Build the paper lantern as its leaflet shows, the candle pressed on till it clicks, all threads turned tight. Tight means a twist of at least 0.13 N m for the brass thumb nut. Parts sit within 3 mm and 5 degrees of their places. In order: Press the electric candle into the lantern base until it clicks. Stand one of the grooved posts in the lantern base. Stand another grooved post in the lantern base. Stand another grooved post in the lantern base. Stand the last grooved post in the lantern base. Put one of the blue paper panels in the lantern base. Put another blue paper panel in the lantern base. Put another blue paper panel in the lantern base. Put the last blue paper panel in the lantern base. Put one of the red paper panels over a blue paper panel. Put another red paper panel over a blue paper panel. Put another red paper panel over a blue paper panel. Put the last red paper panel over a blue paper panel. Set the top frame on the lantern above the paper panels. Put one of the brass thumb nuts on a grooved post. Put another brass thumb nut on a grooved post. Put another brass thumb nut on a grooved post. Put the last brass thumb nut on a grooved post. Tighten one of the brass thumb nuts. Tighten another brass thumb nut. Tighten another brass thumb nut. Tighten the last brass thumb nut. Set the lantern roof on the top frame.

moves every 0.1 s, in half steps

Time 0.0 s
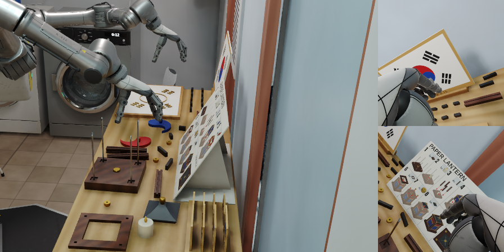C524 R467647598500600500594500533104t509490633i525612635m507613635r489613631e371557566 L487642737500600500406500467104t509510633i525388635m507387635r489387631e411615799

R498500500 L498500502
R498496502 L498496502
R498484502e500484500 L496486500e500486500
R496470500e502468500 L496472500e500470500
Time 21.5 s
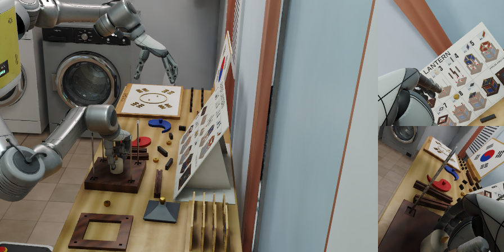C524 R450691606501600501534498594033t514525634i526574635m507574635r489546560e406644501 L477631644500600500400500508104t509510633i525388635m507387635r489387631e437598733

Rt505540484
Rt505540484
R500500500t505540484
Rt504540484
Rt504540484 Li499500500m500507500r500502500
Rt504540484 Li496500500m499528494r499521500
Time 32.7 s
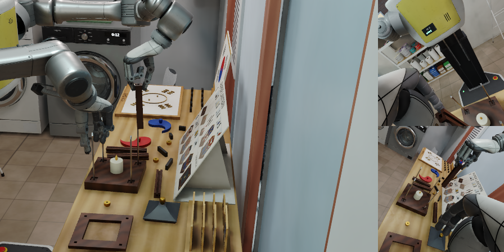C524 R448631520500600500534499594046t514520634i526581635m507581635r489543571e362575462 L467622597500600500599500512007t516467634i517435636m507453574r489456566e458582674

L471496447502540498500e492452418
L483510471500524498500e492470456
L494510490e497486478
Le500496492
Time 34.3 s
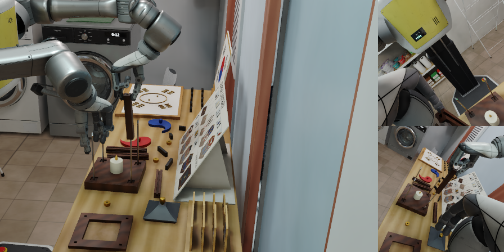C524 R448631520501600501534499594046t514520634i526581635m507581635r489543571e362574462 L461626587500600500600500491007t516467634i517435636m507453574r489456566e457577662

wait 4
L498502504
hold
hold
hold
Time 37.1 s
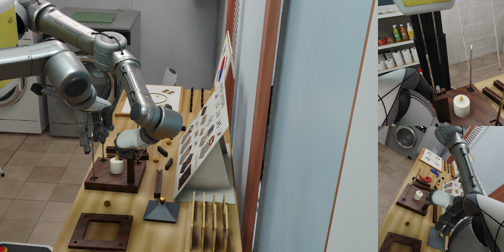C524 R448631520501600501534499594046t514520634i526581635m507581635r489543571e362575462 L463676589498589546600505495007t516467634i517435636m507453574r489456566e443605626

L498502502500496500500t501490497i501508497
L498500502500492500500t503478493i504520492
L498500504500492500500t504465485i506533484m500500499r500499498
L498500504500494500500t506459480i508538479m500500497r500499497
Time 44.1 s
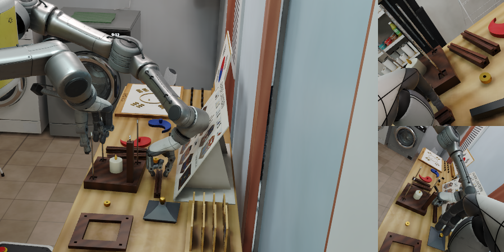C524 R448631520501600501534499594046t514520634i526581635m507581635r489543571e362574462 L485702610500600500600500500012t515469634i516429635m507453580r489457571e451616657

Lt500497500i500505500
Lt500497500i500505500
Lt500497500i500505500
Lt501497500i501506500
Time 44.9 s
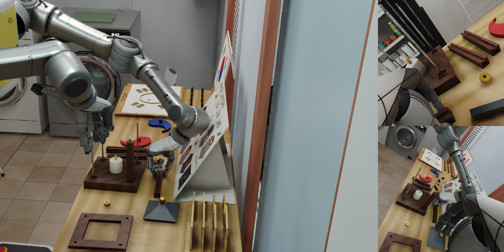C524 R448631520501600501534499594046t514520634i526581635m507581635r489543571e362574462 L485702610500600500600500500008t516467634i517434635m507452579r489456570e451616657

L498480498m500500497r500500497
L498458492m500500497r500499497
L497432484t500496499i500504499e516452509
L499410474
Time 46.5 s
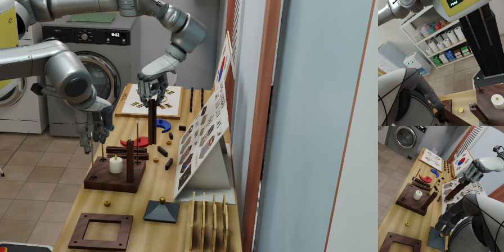C524 R448631520501600501534499594046t514520634i526581635m507581635r489543571e362575462 L479627586501600501588499547007t516467634i517434635m507452575r489455566e457571664

L455414514498442502500
L439434517498440502500e485430599
L421460518498442502500e475426595
L403484519498442502500e466426588
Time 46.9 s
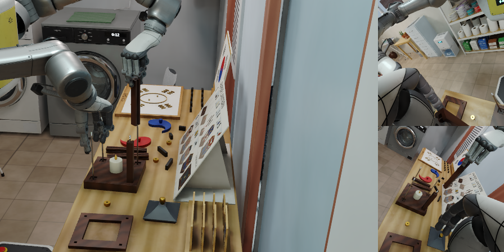C524 R448631520501600501534499594046t514520634i526581635m507581635r489543571e362575462 L464614588501600501560499580007t516467634i517434635m507452575r489455566e453554684

L393504519498444500500e457418572
L391516519496446500500e448404547
L397520519496450502500e435386515
L403520517498454502500e414360470
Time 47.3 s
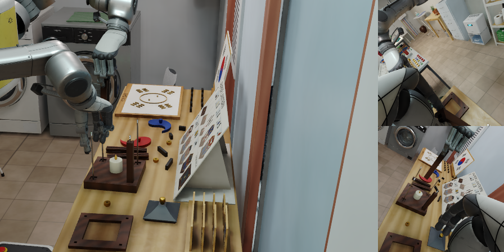C524 R448631520500600501534499594046t514520634i526581635m507581635r489543571e362575462 L445617591501600501528499596007t516467634i517434635m507452575r489455566e441532693

L420522512498466502500e400354423
L442528509498480502500e386364371
L472522509498488500500e408412388
Le458468452
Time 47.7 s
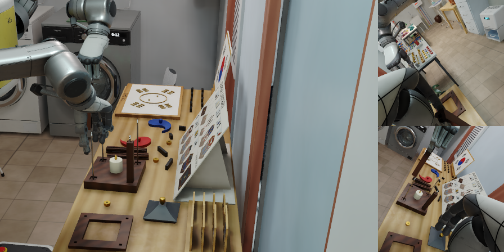C524 R448631520501600501534499594046t514520634i526581635m507581635r489543571e362575462 L432621592500600500510500600007t516467634i517434635m507452575r489455566e419504671

hold
hold
L502506500
L506510496
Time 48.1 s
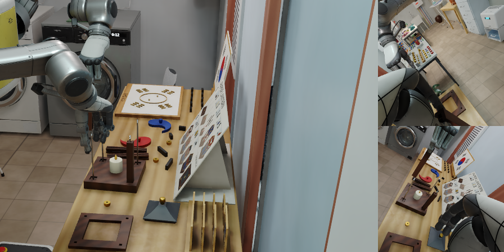C524 R448631520501600501534499594046t514520634i526581635m507581635r489543571e362575462 L433622592500600500509500600007t516467634i517434635m507452575r489455566e418504669

L508512498
L506512502
L502512502
L498514502
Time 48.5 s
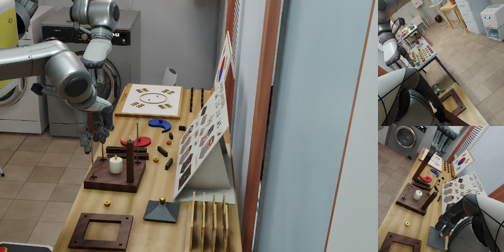C524 R448631520501600501534499594046t514520634i526581635m507581635r489543571e362575462 L435624592500600500509500600007t516467634i517434635m507452575r489455566e420505667

L498514502
L498512502
hold
hold
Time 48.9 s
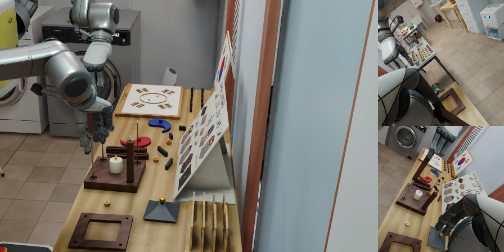C524 R448631520501600501534499594046t514520634i526581635m507581635r489543571e362575462 L435626592500600500509500600007t516467634i517434635m507452575r489455566e419505663

hold
L498494502t501492498i501507499m500500498r500500499
L498488502t501491497i501508498m500500497r500499497
L498492504m500500497
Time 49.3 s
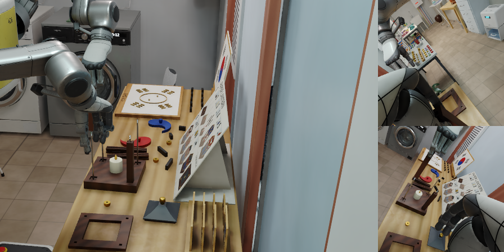C524 R448631520501600501534499594046t514520634i526581635m507581635r489543571e362575462 L435625592500600500509500600006t516466634i517434636m507452573r489455564e419505666

L498498504t501491498m500500497r500499497
Lm500500497r500499498
hold
Lm500499498r500499499
hold
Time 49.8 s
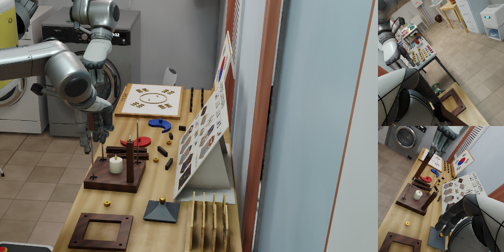C524 R448631520501600501534499594046t514520634i526581635m507581635r489543571e362575462 L435624592500600500509500600007t516466634i517434636m507452569r489453561e420505667

L496502502
hold
L496502502
hold
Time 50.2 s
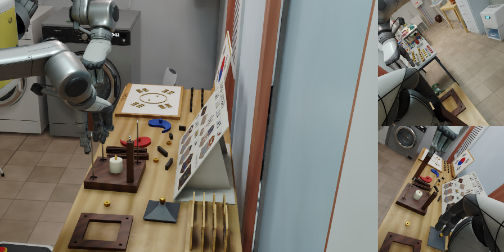C524 R448631520501600501534499594046t514520634i526581635m507581635r489543571e362575462 L435625592500600500509500600007t516466634i517434636m507451568r489453561e419505666

hold
L496506498
L494512494
L494516494
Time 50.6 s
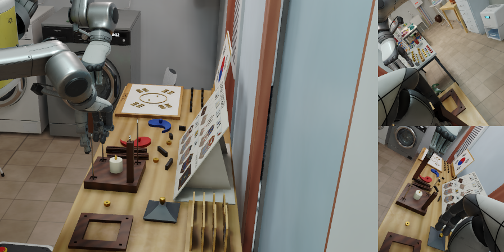C524 R448631520501600501534499594046t514520634i526581635m507581635r489543571e362575462 L434626591500600500509500600007t516466634i517434636m507451568r489453561e419505663

L496514498
L498514502
L498512504
L498508504
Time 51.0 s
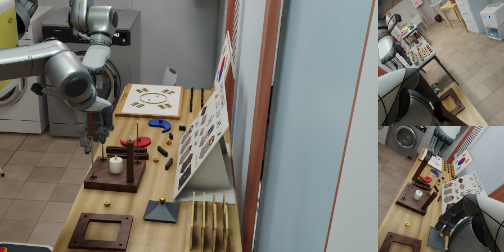C524 R448631520501600501534499594046t514520634i526581635m507581635r489543571e362575462 L434629591500600500509500600007t516466634i517434636m507451568r489453561e418505658

hold
hold
L492518508496498496500
L491536512492496496500e483502437
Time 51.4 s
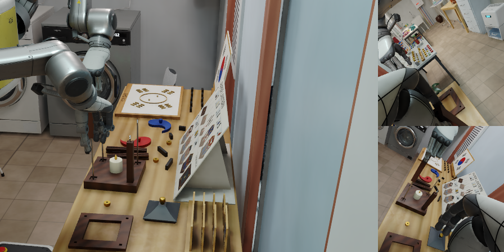C524 R448631520501600500534499594046t514520634i526581635m507581635r489543571e362575462 L433631592502600497508502600007t516466634i517434636m507451568r489453561e416505653

L494554510492498506500e543538488
L498570510497500520500e602576547
L504578508499500530500e633612592
L506576504502502534500e640652629
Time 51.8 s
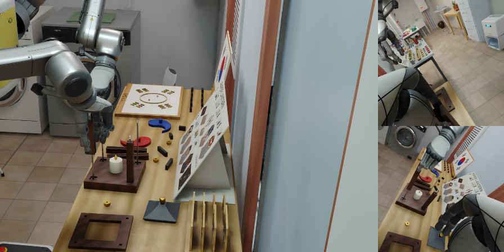C524 R448631520501600501534499594046t514520634i526581635m507581635r489543571e362575462 L433644592488599495507506600007t516466634i517434636m507451568r489453561e434520660

L502564500502502532500e624686654
L504554502501502526500e592710654
L508552504501500524500
L506554504499500526500
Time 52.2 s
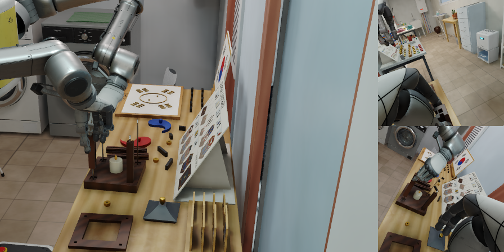C524 R448631520501600501534499594046t514520634i526581635m507581635r489543571e362575462 L434659593464593498508505600007t516466634i517434636m507451568r489453561e454562690

L504556502499500526500
L500548500501500518500
L498538502
L498536502
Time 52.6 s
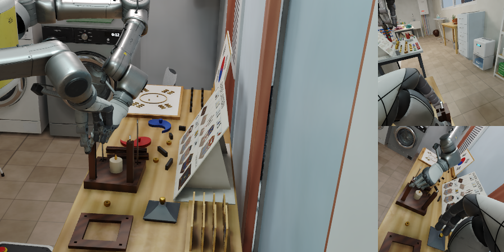C524 R448631520501600501534499594046t514520634i526581635m507581635r489543571e362575462 L434668593455589498507506600007t516465634i517434636m507451568r489453561e456584695

L498540502
L498542502e502522492
L498538502e501518488
L498526502
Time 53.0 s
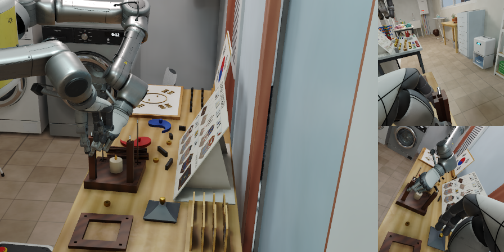C524 R448631520501600501534499594046t514520634i526581635m507581635r489543571e362575462 L434676593454589498507506600006t516465634i517434636m507451568r489453561e456589694

hold
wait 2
L498502500t502488496i502512496
Lt503475490i504524490m499501502r500501501
Lt505463482i507536481m499501501
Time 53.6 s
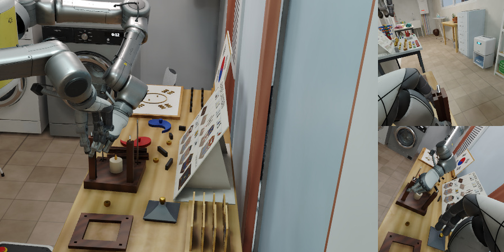C524 R448631520501600501534499594046t514520634i526581635m507581635r489543571e362575462 L434676592455589498507506600005t516465634i517435635m507451569r489453561e456589693

Lt506461480i508538479
L500502504500500498500t505462481m500500499r500500499
L502502506502500496500t505462481i508539479
L496502500500500500500t505463481m500499499r500499499
